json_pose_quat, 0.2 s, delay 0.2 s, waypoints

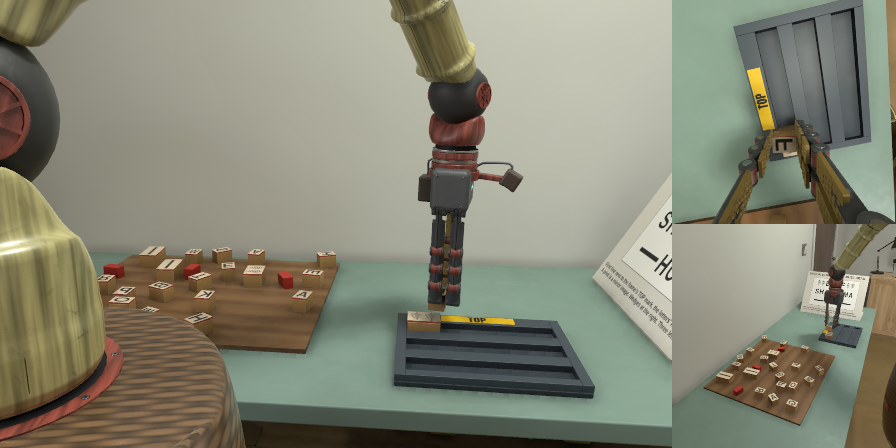R 407 -476 82, 0 2 -100, -90 43 1, 33. Base. Camera -392 -195 386, 96 -14 -25, -14 -99 0
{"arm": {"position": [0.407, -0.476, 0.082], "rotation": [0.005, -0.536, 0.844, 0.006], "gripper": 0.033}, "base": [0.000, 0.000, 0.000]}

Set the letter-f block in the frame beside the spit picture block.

{"arm": {"position": [0.399, -0.493, 0.076], "rotation": [0.000, -0.604, 0.797, 0.002], "gripper": 0.024}, "base": [0.001, 0.000, 0.000]}
